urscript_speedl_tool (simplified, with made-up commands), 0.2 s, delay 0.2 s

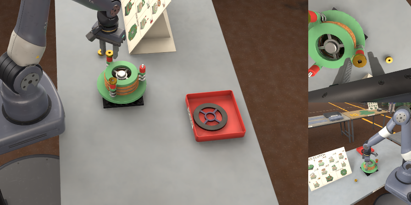R -97 1331 1334, 1 100 0, -91 1 42, 38. Base. Camera 2277, 4 77 64, 100 -5 0

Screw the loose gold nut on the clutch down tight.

speedl(in_tool([0.000, -0.002, -0.001, 0.00, 0.03, -2.04]), a=5)
rq_move(167)
set_base([0.000, 0.000, 0.00])
